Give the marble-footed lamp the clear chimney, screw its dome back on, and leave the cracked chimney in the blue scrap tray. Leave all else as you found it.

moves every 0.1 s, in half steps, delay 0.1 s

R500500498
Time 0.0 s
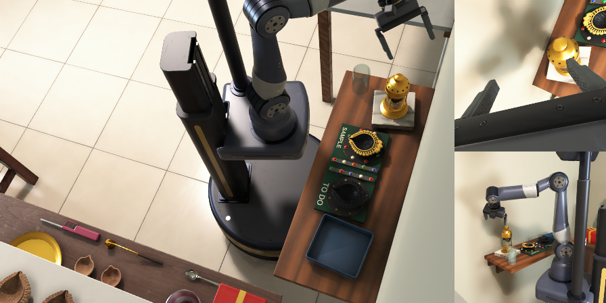C561 R571819481535575444406525475110e475760478

R497494497514512480500
R494486491536532451500
R489480488555546436500
R487482489565550436500
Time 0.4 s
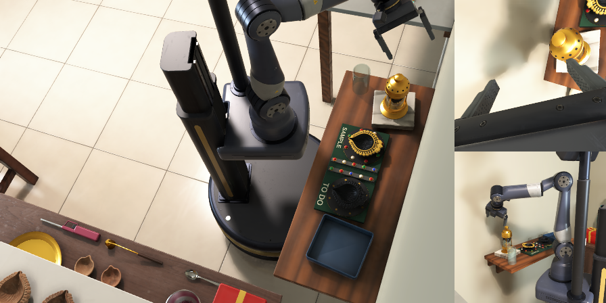C561 R570817480546575453416554502110e466759474

R487484489573550442500
R487486489577548452500
R488488491581550459500
R488492492583550469500
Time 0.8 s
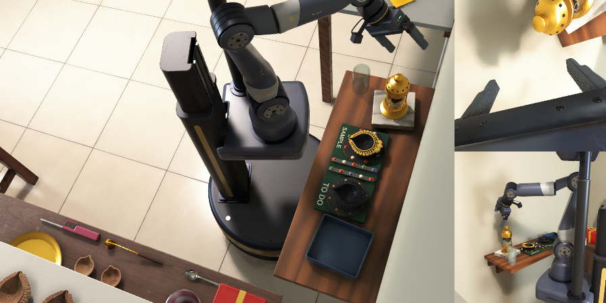C561 R568814478560575474447563557110e454760470

R486496493585548479500
R486496491589548486500
R485496489585558493500
R485500489572570502500
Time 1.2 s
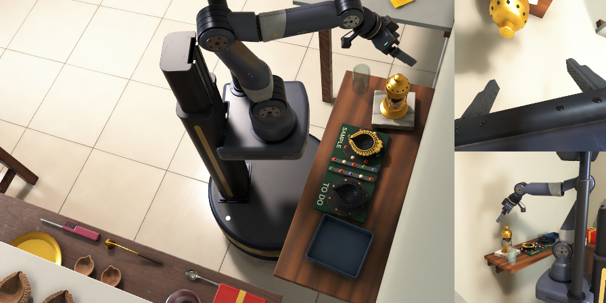C561 R565813476566575500491508599110e442762473

R485504489566576510500
R487506487562580513500
R487506487560582513500
R487506487558584511500
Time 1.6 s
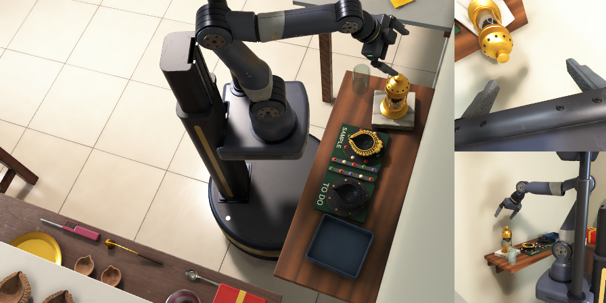C561 R562814473560580500548464580110e442762474

R487508487558586510500
R487510487556588510500
R485510487554588510500
R485512487552590511500
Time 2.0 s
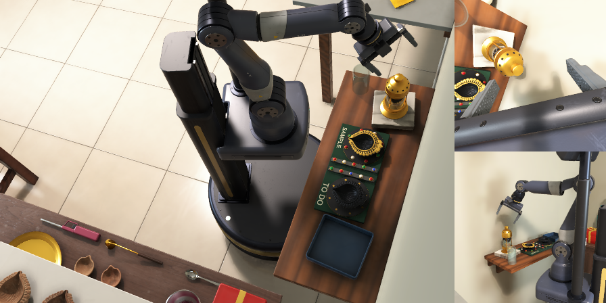C561 R559816470552585498585449514110e444762475

R485512487549590509500
R487514487549594507500
R487514487547594508500
R485516487543594509500
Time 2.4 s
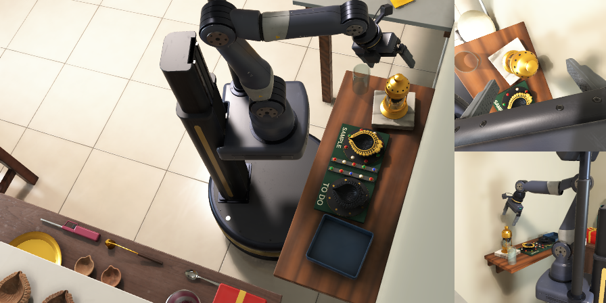C561 R556819468544590497571463441110e445762475

R490512490532570505500
R495506495515532503500
hold
hold
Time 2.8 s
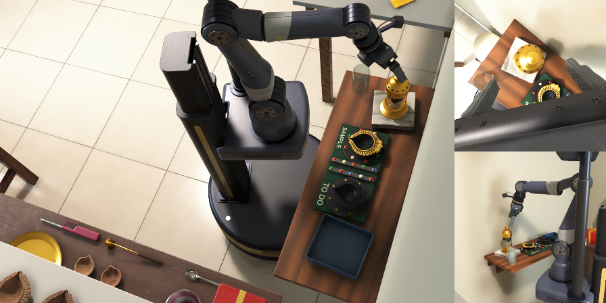C561 R554821466540591497550475417110e446761475

R516512498499496525500
R530524495501494551500
R536534496503494557500
R528536496503494549472
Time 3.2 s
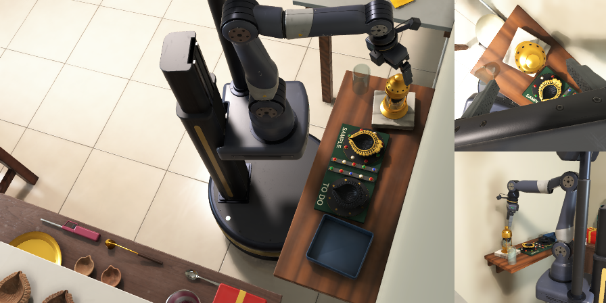C561 R558824466518598498556488418110e460759474

R518550498503496530500
R510566498
R502568498
R498558498
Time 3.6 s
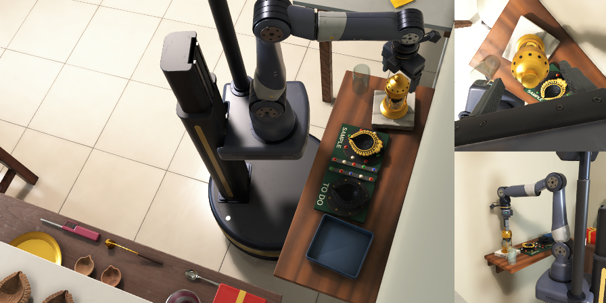C561 R562836466499600500559500419086e479760473

R498542500
R500530500500500498480
hold
R498504498
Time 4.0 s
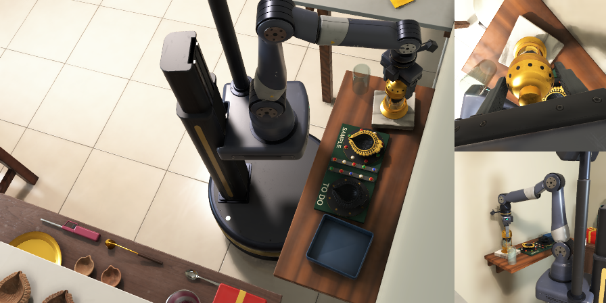C561 R562845466500600500559500419070e481761472

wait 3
R500502498500500500490
R500504498500492500500
R500504498500452500500
R500504500500406500500
